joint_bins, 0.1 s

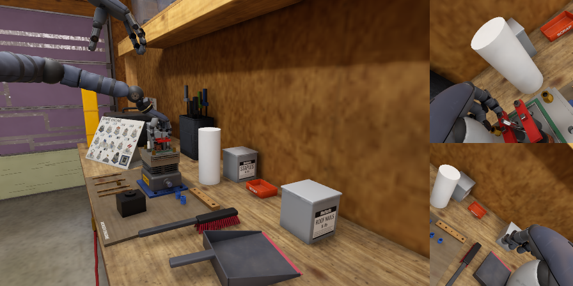R joints 126 8 -83 97 -90 97 -90, 435 73 573, 0 0 -100, 100 0 0, 96, tips 15 -12 123, 21 106 124, 4 106 125, -13 107 122, -28 104 102. L joints 92 55 -110 67 88 -37 17, 674 436 245, 0 0 -100, -100 0 0, 36, tips 15 -11 124, 15 -82 125, 6 -43 71, -10 -40 63, -21 -39 56. Torso joints 889. Base. Camera 290 -642 482, 52 82 -23, 85 -53 1

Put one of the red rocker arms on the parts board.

128 128 128 128 128 128 128 255 128 128 128 128 128 128 128 128 128 128 128 128 128 128 128 131 129 129 130 128 124 128 57 128 128 128 128 128 128 128 128 128 128 128 128 128 128 127 128 128 128 128
